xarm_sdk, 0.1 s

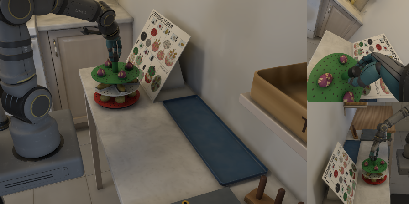R 369 264 188, -1 -1 -100, 56 83 -2, 34, tips 13 16 105, 18 62 105, 4 62 105. Base. Camera 145 -779 639, 29 80 -53, 94 -34 1
arm.set_servo_cartesian([369.0, 264.2, 188.1, -179.0, -0.1, 145.7])
arm.set_gripper_position(356)
arm.move_thumb(12.8, 15.8, 104.8)
arm.move_index(17.6, 62.4, 105.3)
arm.move_middle(3.6, 62.0, 105.3)
base.move(0.0, 0.0, 0.0)

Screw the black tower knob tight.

arm.set_servo_cartesian([368.8, 265.9, 189.0, -180.0, -0.2, 176.2])
arm.set_gripper_position(358)
arm.move_thumb(13.5, 15.1, 104.8)
arm.move_index(17.6, 62.2, 105.2)
arm.move_middle(3.6, 61.9, 105.3)
base.move(0.0, -0.1, 0.0)
